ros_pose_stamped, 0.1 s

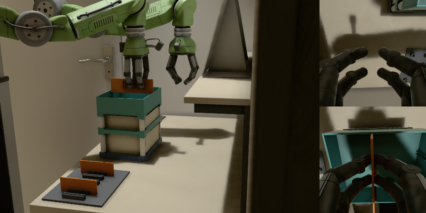R 448 77 219, 1 -1 -100, -6 -100 1, 0, tips 18 -6 146, 18 6 146, -18 6 145, -18 -6 146. L 568 226 210, 0 0 -100, -100 7 0, 15, tips 19 16 146, 18 -15 146, -18 -16 146, -18 16 146. Base. Camera 795 -1053 447, -23 94 -25, 97 23 -2
right_pose: {position: {x: 0.4478, y: 0.0770, z: 0.2187}, orientation: {x: 1.000, y: -0.029, z: 0.006, w: 0.004}}
right_gripper: {position: 0.0000}
right_thumb: {thumb_x: 0.0183, thumb_y: -0.0060, thumb_z: 0.1458}
right_index: {index_x: 0.0184, index_y: 0.0062, index_z: 0.1459}
right_middle: {middle_x: -0.0184, middle_y: 0.0062, middle_z: 0.1453}
right_ring: {ring_x: -0.0184, ring_y: -0.0062, ring_z: 0.1456}
left_pose: {position: {x: 0.5681, y: 0.2263, z: 0.2097}, orientation: {x: 0.680, y: -0.733, z: -0.001, w: 0.001}}
left_gripper: {position: 0.0149}
left_thumb: {thumb_x: 0.0186, thumb_y: 0.0156, thumb_z: 0.1463}
left_index: {index_x: 0.0184, index_y: -0.0153, index_z: 0.1463}
left_middle: {middle_x: -0.0184, middle_y: -0.0156, middle_z: 0.1465}
left_ring: {ring_x: -0.0184, ring_y: 0.0155, ring_z: 0.1463}
base: {forward: 0.0000, left: 0.0000, turn_left: 0.000}

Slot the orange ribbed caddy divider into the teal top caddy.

right_pose: {position: {x: 0.4479, y: 0.0782, z: 0.2178}, orientation: {x: 1.000, y: -0.029, z: 0.006, w: 0.003}}
right_thumb: {thumb_x: 0.0183, thumb_y: 0.0199, thumb_z: 0.1298}
right_index: {index_x: 0.0184, index_y: -0.0300, index_z: 0.1199}
right_middle: {middle_x: -0.0184, middle_y: -0.0288, middle_z: 0.1213}
right_ring: {ring_x: -0.0184, ring_y: 0.0296, ring_z: 0.1208}
left_pose: {position: {x: 0.5681, y: 0.2268, z: 0.2096}, orientation: {x: 0.680, y: -0.733, z: -0.001, w: 0.001}}
left_gripper: {position: 0.0154}
left_thumb: {thumb_x: 0.0186, thumb_y: 0.0164, thumb_z: 0.1462}
left_index: {index_x: 0.0184, index_y: -0.0151, index_z: 0.1458}
left_middle: {middle_x: -0.0184, middle_y: -0.0159, middle_z: 0.1467}
left_ring: {ring_x: -0.0184, ring_y: 0.0154, ring_z: 0.1462}
